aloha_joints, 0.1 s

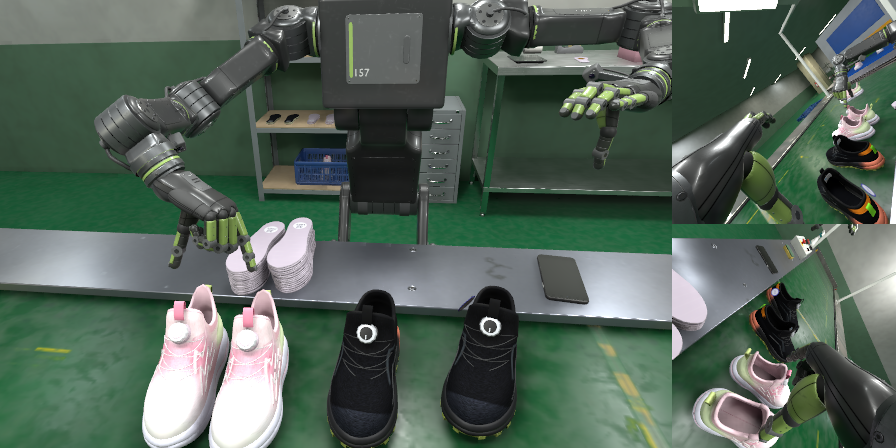R joints 62 31 -42 57 85 -81 -84, 620 -222 164, 27 0 -96, -1 100 0, 72, tips 15 -12 123, 15 105 124, 6 44 74, -10 40 66, -21 39 60. L joints 39 91 -48 110 165 -26 -83, 470 307 295, 45 -44 -77, -54 56 -63, 96, tips 15 36 106, 21 -130 107, 4 -130 108, -13 -131 104, -31 -124 84. Torso joints 443. Camera 1147 40 513, -88 -13 -46, -13 99 -3
[0.672, 1.595, -0.834, 1.918, 2.881, -0.453, -1.451, 1.00, 0.015, 0.036, 0.106, 0.021, -0.130, 0.107, 0.004, -0.130, 0.108, -0.013, -0.131, 0.104, -0.031, -0.124, 0.084, 1.090, 0.537, -0.726, 0.988, 1.486, -1.408, -1.462, 0.75, 0.015, -0.012, 0.123, 0.015, 0.105, 0.124, 0.006, 0.044, 0.074, -0.010, 0.040, 0.066, -0.021, 0.039, 0.060, 0.443]

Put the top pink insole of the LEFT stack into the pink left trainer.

[0.672, 1.595, -0.834, 1.918, 2.881, -0.453, -1.451, 1.00, 0.015, 0.036, 0.106, 0.021, -0.130, 0.107, 0.004, -0.130, 0.108, -0.013, -0.131, 0.104, -0.031, -0.126, 0.084, 1.018, 0.540, -0.726, 1.025, 1.464, -1.344, -1.444, 0.66, 0.015, -0.007, 0.124, 0.015, 0.099, 0.126, 0.006, 0.044, 0.074, -0.010, 0.040, 0.066, -0.021, 0.039, 0.060, 0.443]
